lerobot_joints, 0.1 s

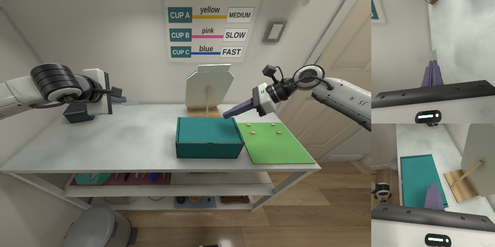R joints 71 63 -64 96 -71 64 -39, 543 -208 169, 29 64 -71, 91 -41 0, 0. L joints 89 54 -82 114 -131 69 -25, 616 223 220, 78 -5 -63, -63 -2 -78, 0. Torso joints 302. Base. Head -4 43. Camera 153 -6 496, 73 -6 -68, -8 -100 0
{"right_j1.pos": 70.8, "right_j2.pos": 62.5, "right_j3.pos": -63.5, "right_j4.pos": 95.9, "right_j5.pos": -70.9, "right_j6.pos": 63.6, "right_j7.pos": -38.9, "right_grip.pos": 0, "left_j1.pos": 88.9, "left_j2.pos": 54.4, "left_j3.pos": -81.7, "left_j4.pos": 113.6, "left_j5.pos": -130.9, "left_j6.pos": 68.9, "left_j7.pos": -25.3, "left_grip.pos": 0, "t1.pos": 301.8, "forward.pos": 0.0, "left.pos": 0.0, "turn_left.pos": 0.0, "pan.pos": -4.4, "tilt.pos": 42.9}

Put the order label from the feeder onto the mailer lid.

{"right_j1.pos": 70.8, "right_j2.pos": 62.5, "right_j3.pos": -63.5, "right_j4.pos": 95.9, "right_j5.pos": -70.8, "right_j6.pos": 63.5, "right_j7.pos": -38.9, "right_grip.pos": 0, "left_j1.pos": 88.6, "left_j2.pos": 48.4, "left_j3.pos": -81.6, "left_j4.pos": 116.4, "left_j5.pos": -133.6, "left_j6.pos": 73.9, "left_j7.pos": -19.8, "left_grip.pos": 0, "t1.pos": 302.0, "forward.pos": 0.0, "left.pos": 0.0, "turn_left.pos": 0.0, "pan.pos": -4.5, "tilt.pos": 42.8}
